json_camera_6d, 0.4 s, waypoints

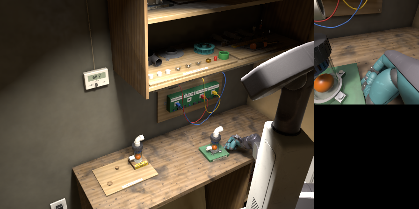R 390 251 1772, -61 62 49, 14 -52 84, 0, tips 22 45 80, 18 47 118, 6 37 88, -9 31 78, -20 32 71. Base. Camera 1160, 0 -85 -53
{"arm": {"position": [0.390, 0.251, 1.772], "rotation": [-0.779, -0.583, -0.232, 0.140, -0.522, 0.842], "gripper": 0.000, "thumb": [0.022, 0.045, 0.080], "index": [0.018, 0.047, 0.118], "middle": [0.006, 0.037, 0.088], "ring": [-0.009, 0.031, 0.078], "little": [-0.020, 0.032, 0.071]}, "base": [0.000, 0.000, 0.000]}

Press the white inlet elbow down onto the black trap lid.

{"arm": {"position": [0.394, 0.250, 1.773], "rotation": [-0.779, -0.583, -0.233, 0.138, -0.521, 0.842], "gripper": 0.000, "thumb": [0.022, 0.046, 0.080], "index": [0.018, 0.046, 0.118], "middle": [0.007, 0.037, 0.087], "ring": [-0.008, 0.031, 0.078], "little": [-0.019, 0.032, 0.071]}, "base": [0.000, 0.000, 0.000]}
